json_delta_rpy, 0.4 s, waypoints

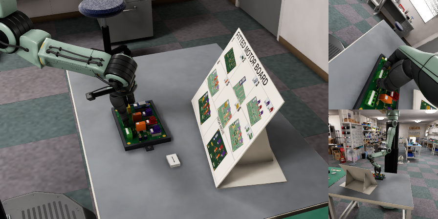R 409 -177 45, 12 -3 -99, 10 99 -2, 13, tips 20 34 149, 21 79 150, 8 54 76, -13 51 67. Base. Camera 160 -1238 819, 28 77 -57, 93 -36 -4

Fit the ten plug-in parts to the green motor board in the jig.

{"arm": {"position": {"x": -1.4, "y": 0.3, "z": -8.8}, "grip": 0.00, "thumb": {"thumb_x": 3.4, "thumb_y": 25.1, "thumb_z": -8.0}, "index": {"index_x": 3.9, "index_y": -24.5, "index_z": -8.0}, "middle": {"middle_x": 0.0, "middle_y": -0.5, "middle_z": 1.5}, "ring": {"ring_x": 0.0, "ring_y": 0.0, "ring_z": 1.5}}}
